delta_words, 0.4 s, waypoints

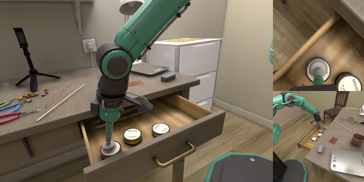R -110 321 332, -21 97 9, 25 -3 97, 0. Camera 332, -3 38 92, 100 7 0

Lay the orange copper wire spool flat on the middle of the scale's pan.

R right 4 up 154 away 24 tipaway 1 cw 4 tipleft 1
